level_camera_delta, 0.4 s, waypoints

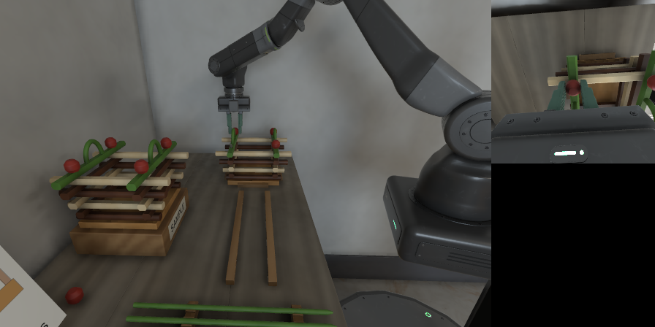R -42 254 882, 0 100 0, 100 0 -3, 25. Base. Camera 397, -1 40 92, 100 1 0

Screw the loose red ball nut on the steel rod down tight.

R500500499500605500488 B500500500
